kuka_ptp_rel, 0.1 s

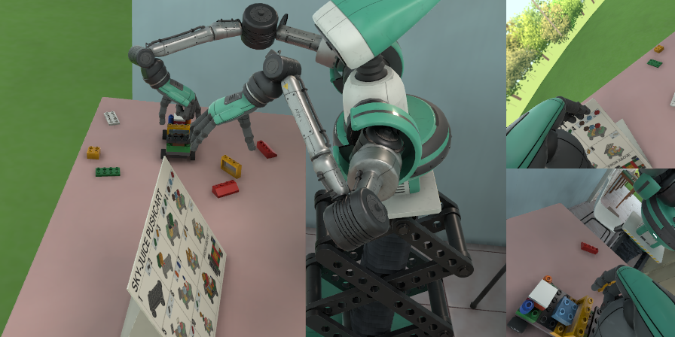R joints 115 18 -111 54 126 -114 -151, 555 -155 103, 0 1 -100, -100 -10 0, 55, tips 15 -1 124, 14 93 125, 6 44 68, -10 41 60, -22 41 54. L joints 119 81 -59 130 92 -98 48, 416 269 322, 0 0 -100, -100 0 0, 96, tips 15 12 123, 21 -106 124, 4 -106 125, -12 -107 122, -28 -104 102. Torso joints 140. Base. Camera 349 1708 1251, 0 -82 -57, -100 -6 8

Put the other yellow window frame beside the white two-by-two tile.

R: PTP_REL {A1 0.01, A2 -0.12, A3 0.10, A4 -0.26, A5 -0.03, A6 -0.19, A7 -0.05}
R: GRIP(53.8)
R: SET_middle({middle_x 0.0, middle_y -0.4, middle_z 1.5})
R: SET_ring({ring_x 0.0, ring_y -1.1, ring_z 1.4})
R: SET_little({little_x 0.0, little_y 0.5, little_z 1.3})
